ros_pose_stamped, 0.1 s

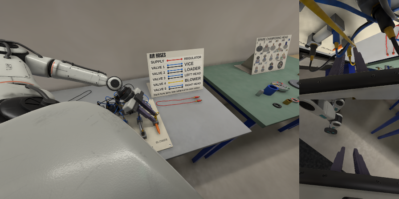R 270 -461 196, 0 34 -94, 100 0 0, 27. L 363 262 67, 36 -60 -71, 86 51 0, 27. Base. Head 45 45. Camera 127 58 510, 50 50 -71, 71 -71 0
right_pose: {position: {x: 0.2699, y: -0.4614, z: 0.1956}, orientation: {x: -0.696, y: -0.697, z: -0.123, w: 0.121}}
right_gripper: {position: 0.0267}
left_pose: {position: {x: 0.3627, y: 0.2624, z: 0.0666}, orientation: {x: 0.457, y: 0.804, z: -0.188, w: 0.332}}
left_gripper: {position: 0.0266}
base: {forward: 0.0000, left: 0.0000, turn_left: 0.000}
head: {pan: 0.785, tilt: 0.787}

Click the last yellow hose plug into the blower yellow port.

right_pose: {position: {x: 0.2701, y: -0.4615, z: 0.1954}, orientation: {x: -0.696, y: -0.697, z: -0.123, w: 0.121}}
left_pose: {position: {x: 0.3620, y: 0.2625, z: 0.0686}, orientation: {x: 0.457, y: 0.803, z: -0.189, w: 0.332}}
left_gripper: {position: 0.0267}
base: {forward: 0.0001, left: -0.0001, turn_left: 0.000}
